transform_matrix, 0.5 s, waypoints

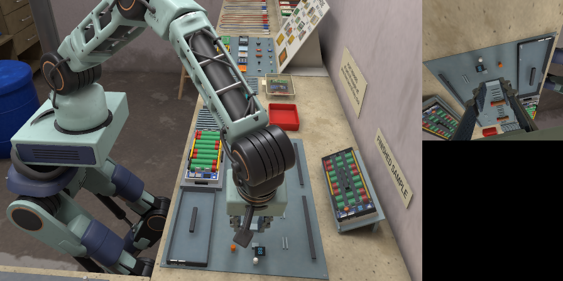R 470 -296 867, -1 41 -91, -100 -4 0, 35. Camera 439 -811 1421, -7 82 -57, 100 8 -1
matrix: 0.035 -0.999 -0.014 0.470 -0.912 -0.037 0.408 -0.296 -0.408 -0.002 -0.913 0.867; gripper: 0.035

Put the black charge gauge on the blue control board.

matrix: 0.036 -0.999 -0.007 0.492 -0.880 -0.035 0.473 -0.328 -0.473 -0.011 -0.881 0.849
